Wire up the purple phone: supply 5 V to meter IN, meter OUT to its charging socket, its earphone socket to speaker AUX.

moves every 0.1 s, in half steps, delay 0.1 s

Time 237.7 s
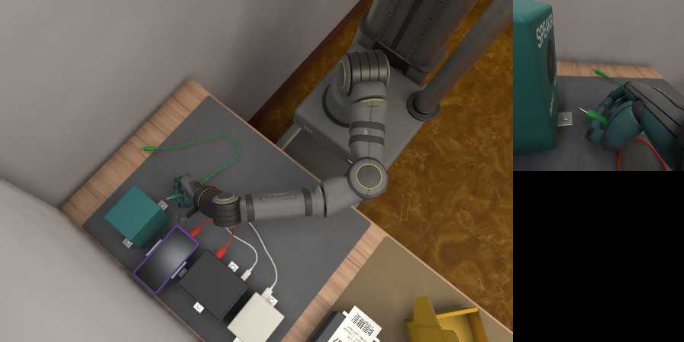C573 R453784318450585482472503596000t515530590i516547591m505537555e562746318

R535462485482458492500m500501498
R535476479481456490500
R534486477481454488500
R533492475481454488500t501507497i501493496
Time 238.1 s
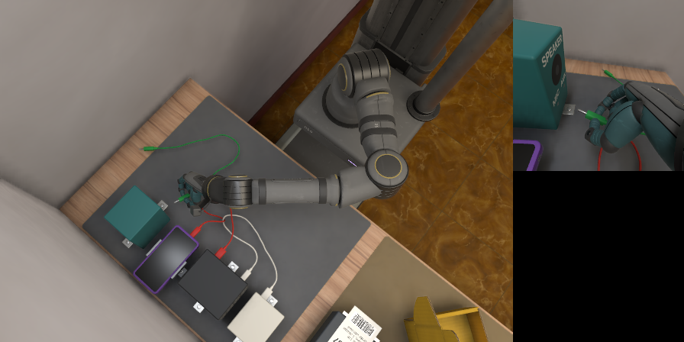C573 R459778315460584464451514586000t515529590i516547591m505538553e570735318

R533498475482452485500
R532504477482456485500t501506497i500494497
R528510479486460486500
R522510485490470489500
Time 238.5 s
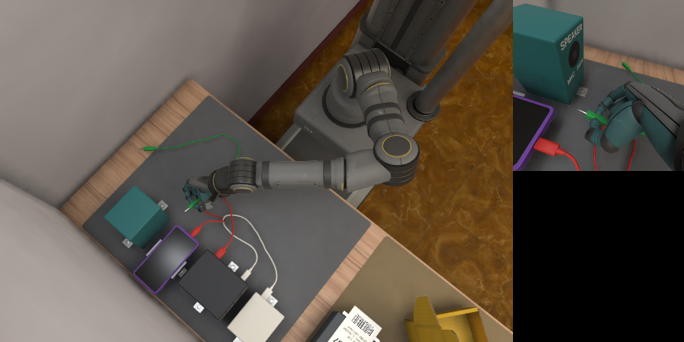C573 R465778311477582447433526570000t515529590i516547591m505538553e572721322

Ri501494497
R505504496
hold
hold
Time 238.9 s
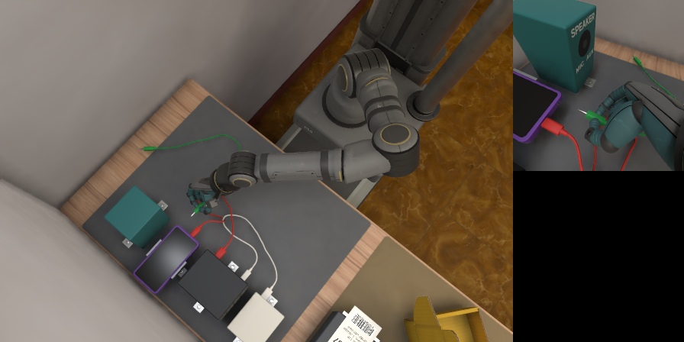C573 R468779309486581443427531562000t515529590i515547591m505538553e571714325

hold
R491502493501500497500
R485506482505500496500
R478510474506500493500
R477510472506500493500
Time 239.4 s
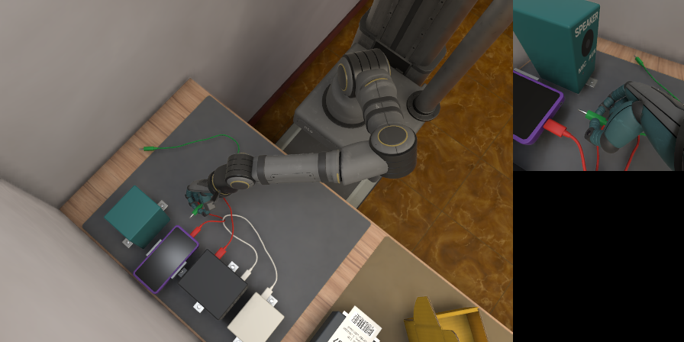C573 R466779307487582444428531562000t515529590i515547591m505538553e570715324

R478506476505500496500
R482502481
hold
hold
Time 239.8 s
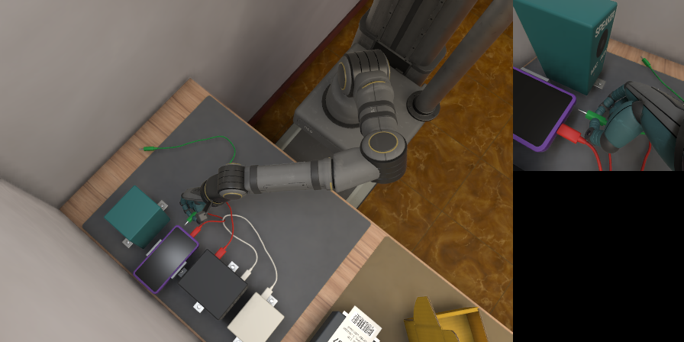C573 R463781303489584446428531563000t515529590i515547591m505538553e566718323

R497500499
Re501508497
hold
hold
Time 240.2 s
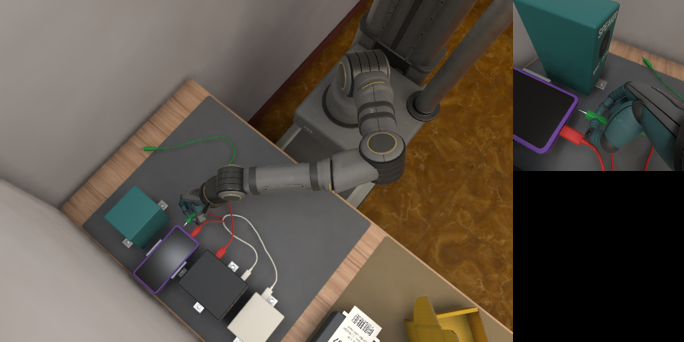C573 R463781303489583446428531563000t515529590i515547591m505538553e565719323

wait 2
R497500499
R495498498
R494498496
R494498496
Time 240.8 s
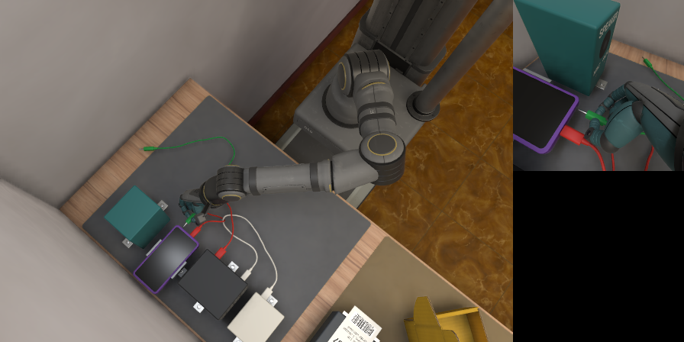C573 R463781303489583446428531563000t515529590i515547591m505538553e565720322

R493500494
R493500494
hold
hold
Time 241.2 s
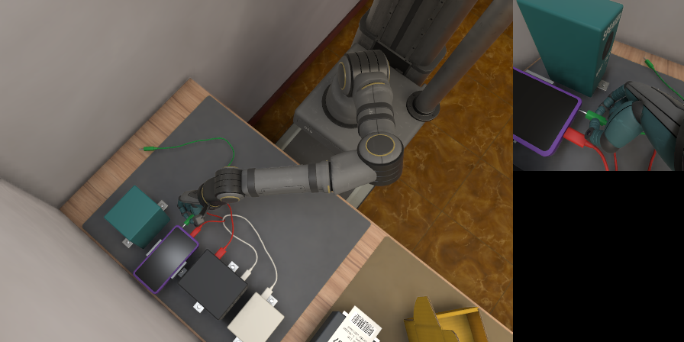C573 R462781302489583446429531563000t515529590i515547591m505538553e564720322

hold
R497500497500504500500t501507497i501493496
R495500493502506499500i502492495
R493498492501508497500t502510495i502490494
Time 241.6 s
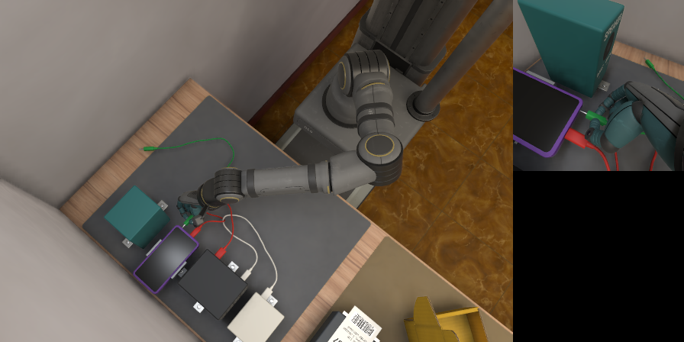C573 R462781302488583446429531563000t515529590i515547591m505538553e564720322

R492498490501506497500t502512494i502488493
R491500488501506497500t503514493i502486491
R491500488t503516491i502484489
R491500486500504500500t504517490i503483488
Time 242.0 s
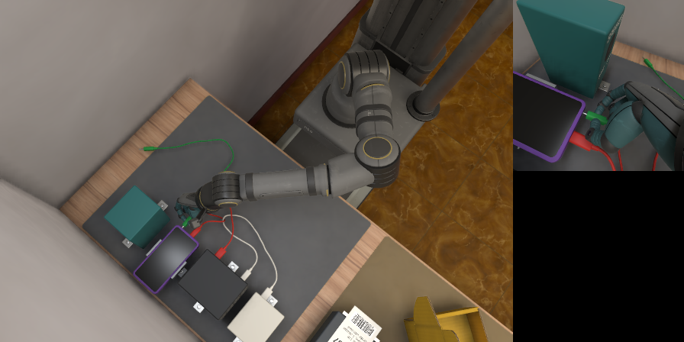C573 R461780301487584447432531566000t514530590i517547591m505538553e563722322

R488500485500504500500t504518489i504483487
R486500484500504500500
R486500484
hold
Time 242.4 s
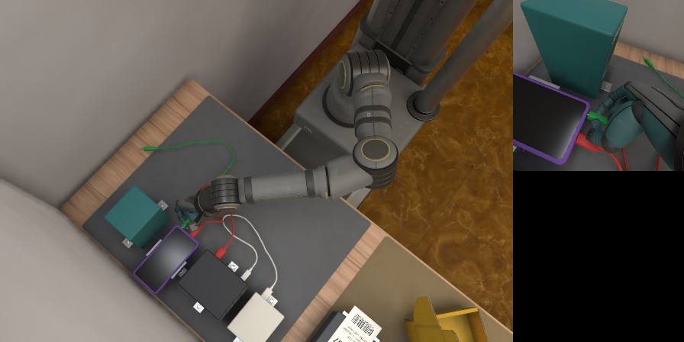C573 R460780299486584448433531568000t514530589i516547591m505538553e562724321

R490500491500502500500
hold
R493500492
hold
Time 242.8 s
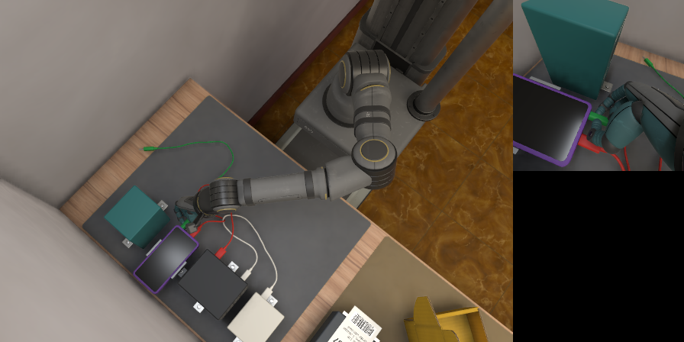C573 R459780299485584448434531569000t513530589i515547591m505538553e562724321

hold
R495500498498494501500
R499500503498490501500
R500500504
hold
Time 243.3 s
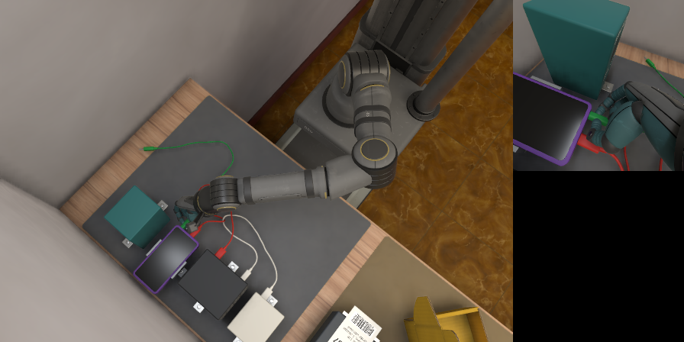C573 R460780299487584447432531566000t513530589i515547591m505538553e562723321

R499498503500498500500
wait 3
Rt503509495i502490494
Rt500500499i500499500
Rt500499500i500501500
Rt500498500i500502500
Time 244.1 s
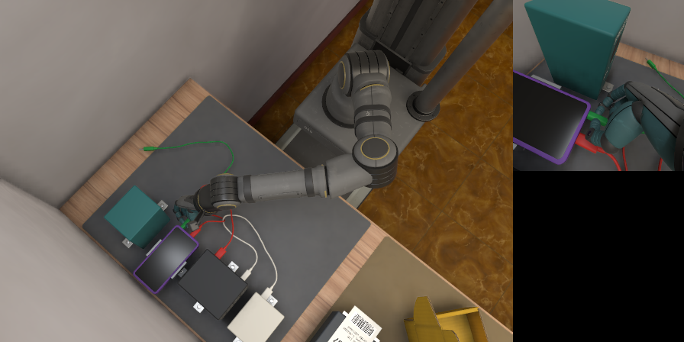C573 R460780299487584447431531565001t514529590i516547592m505538553e562722322

R500500500t500498500i499502500
Rt500498500i499503500
Rt500496500i499505499m500499503
Rt500497501m500499506
Rt501499501i500503500m500499506
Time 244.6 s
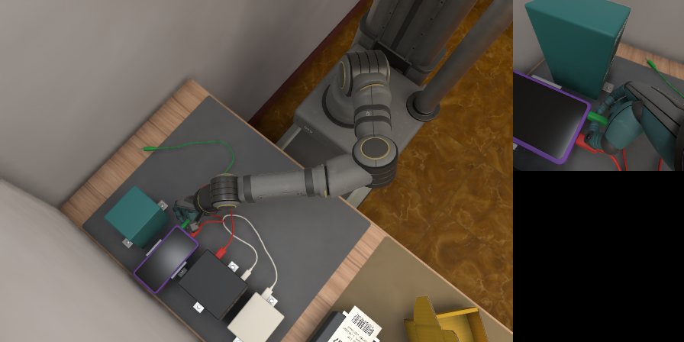C573 R460780299487584447431531565006t514526590i515551592m505537554e562722322

Rm500500505
Rm500500504
hold
hold
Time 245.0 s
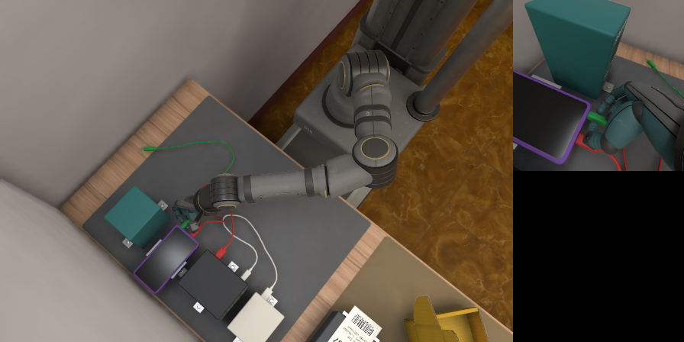C573 R460780299487584447431531565008t515525591i515554592m505536561e562722322

R500494504m500500502
R501486508
R507474519501502502500
R511468530501504502500t499498500i499502500
R507470547504512505500
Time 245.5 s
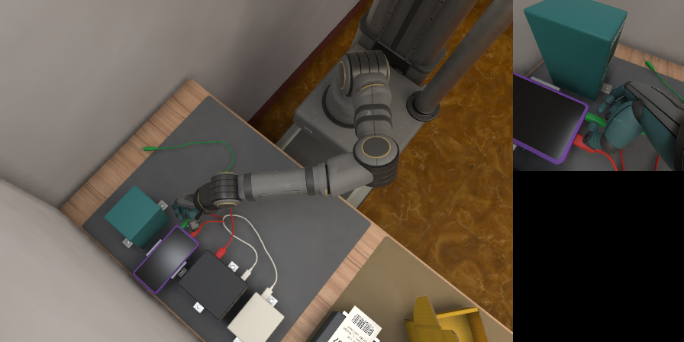C573 R460779300487584447431531565008t515525591i515554592m505536563e563721322

R494478564505520507500e518506497
R479490580508532510500t500499500i500501500
R464500592510540511500
R455506598513544512500
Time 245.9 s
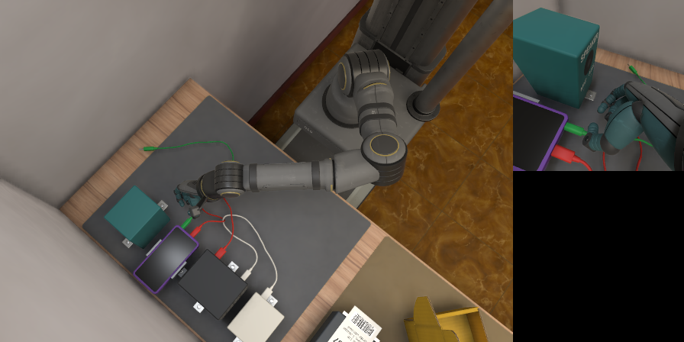C573 R460775309480584450436527572011t514523591i514556592m505536563e566721322

R450510600513546512500
R448510600516546513500
R448510600516546513500e456558491
R448510602517544511500e447564494
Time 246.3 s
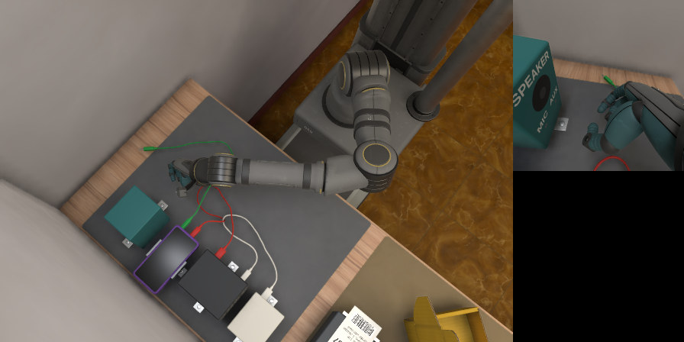C573 R452776325463585463454518587011t514523591i514556592m505536563e562728320

R450514600516544509500e444560499
R452522595516542509500e437564504
R454534588515540507500
R462540576515534505500
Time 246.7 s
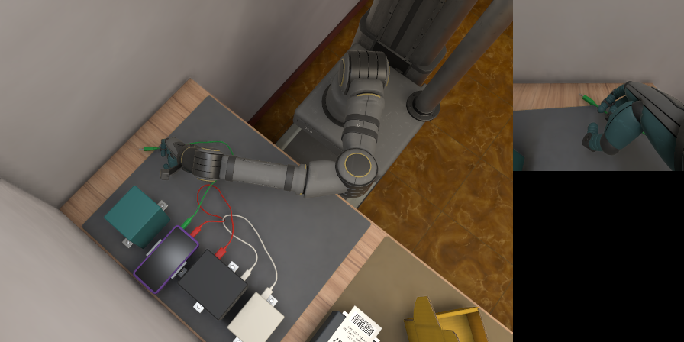C573 R445778339453586479473509596011t514523591i514556592m505536563e553737319

R469542561512528504500
R480530539
hold
hold
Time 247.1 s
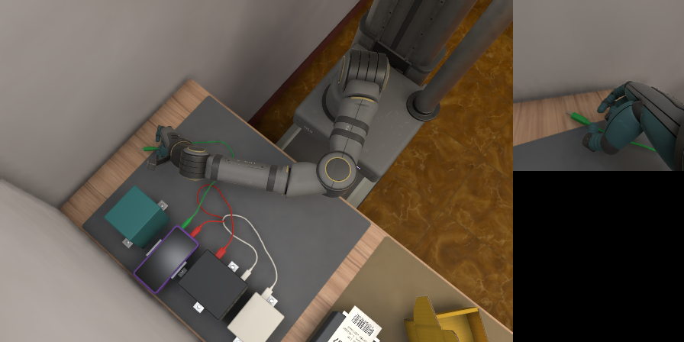C573 R438784352447585496492500600011t514523591i514556592m505536563e545745321

hold
hold
R487506500500502500500t500502499i500498499m500500499
R476512498t501505498i501496498m500500498
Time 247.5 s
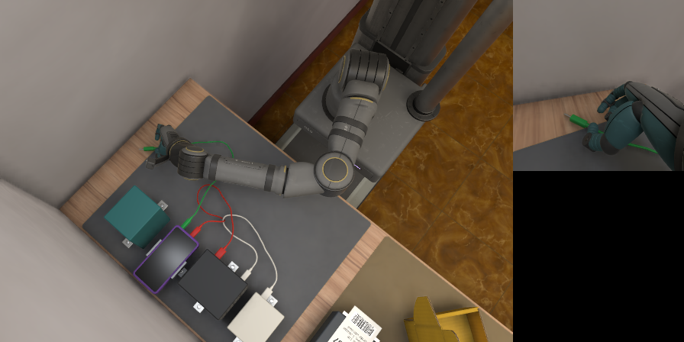C573 R438785353447585497493500600011t514523591i514556592m505536563e544746322

R467520497500504500500t500502499i500499499m500500499
R468524499t500504499i500497499m500500499
R477524500t501505498i501495498m500500497
R485522499t500499501i500500501m500500501
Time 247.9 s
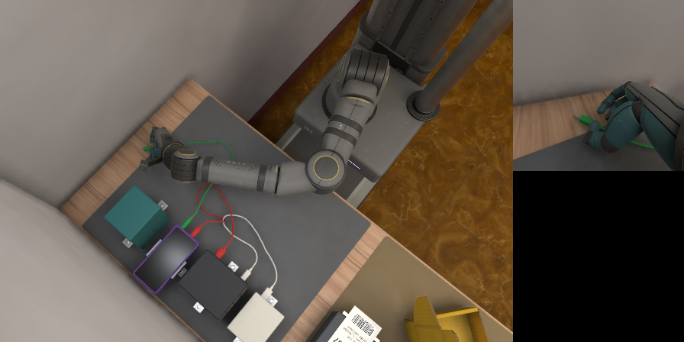C573 R433788353447585498495500600005t514527589i515553590m505536561e540747323

R494518500t500501502i500497502
R497514499t500501502i500498502
Ri500496501
R498504501t500504500i501495500
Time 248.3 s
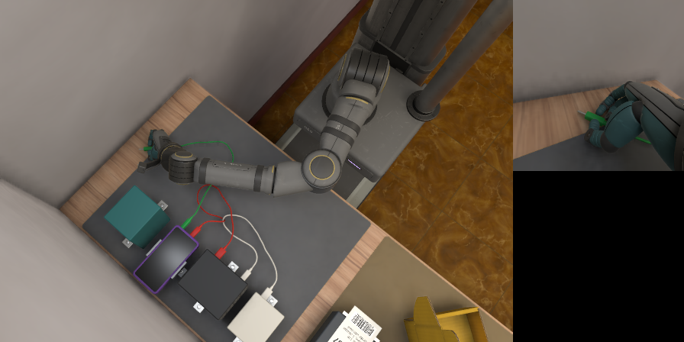C573 R432791353447585498495500600002t515529591i515550592m505536562e538749324

Rt500500499i500499500
R498502501t500505497i501495497m500500499
Rt501511494i502490493m500500497
R500502500t502514492i503487491
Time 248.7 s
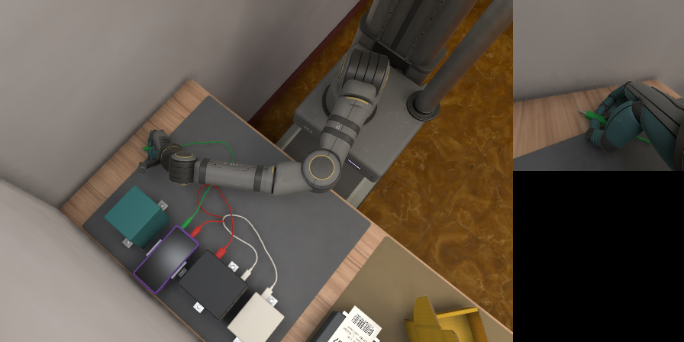C573 R432791353447585498495500600000t515530590i515548591m505536562e538749324

Rm500500497
Rt502514493i503486492m500500497
hold
Rm500500497
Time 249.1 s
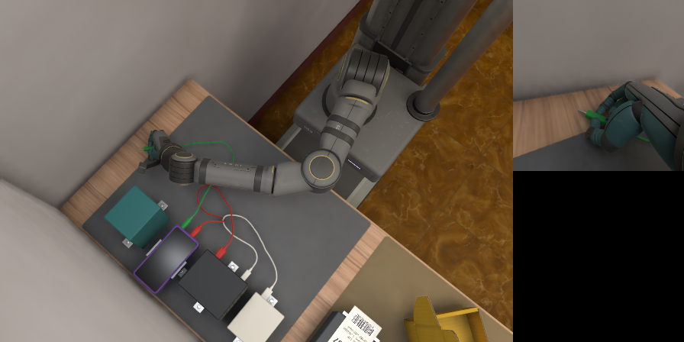C573 R432791352447585498495500600000t515530590i515548591m506536558e538749324

Rt501514492
hold
Ri503486491m500500498
R498500501
R498492501
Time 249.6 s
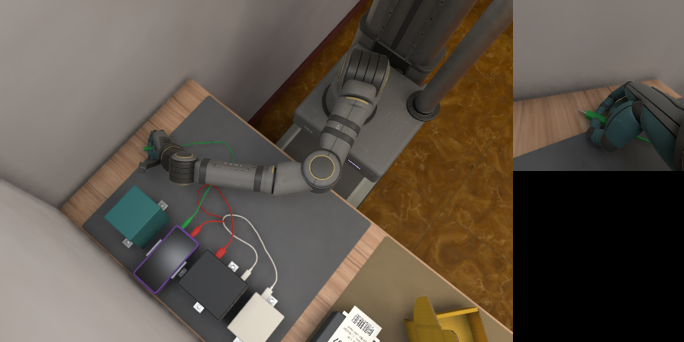C573 R432791352447585498495500600000t515531590i515548592m506536555e538749324

R500480500m500501499
R504462494500494500500
R508446486500486500500
R514438475500474500500e533464486
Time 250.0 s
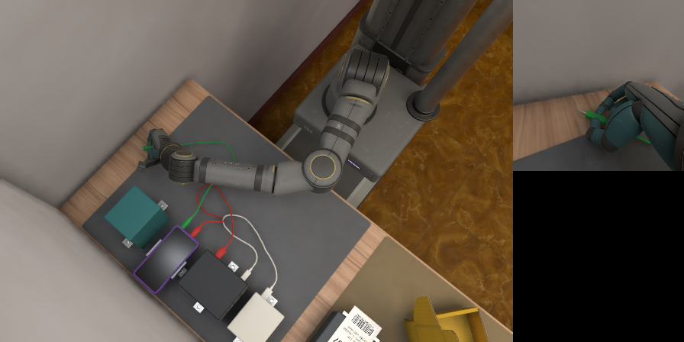C573 R432789352447585497495500600000t515531590i516548592m506537554e539748324

R521440464500464500500
R524452457500458500500
R529468451500454500500
R528482449500450500500
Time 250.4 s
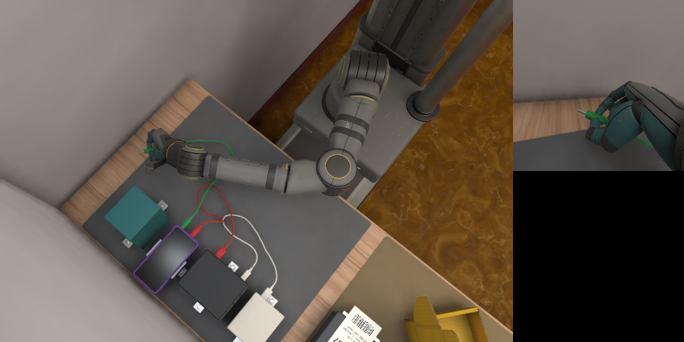C573 R435780347448585488478500598000t515531590i516548592m506537553e545742321

R530490448500450500500
R530492448500448500500
R530494448500450500500
R530498448500450500500e532430512
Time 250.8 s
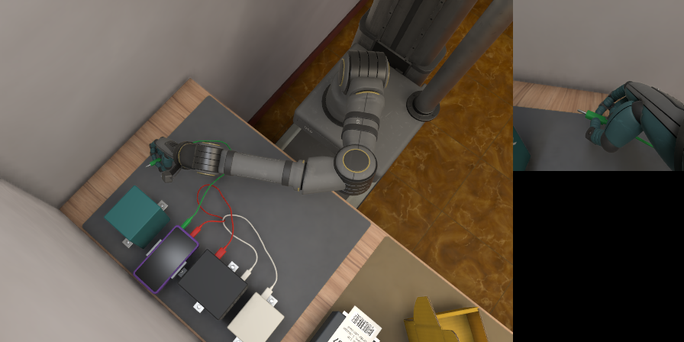C573 R440777337454585473450500586000t515531590i516548592m506537553e553733320

R528502449500450500500
R524508457500456500500
R520512463500464500500
R513510478500476500500
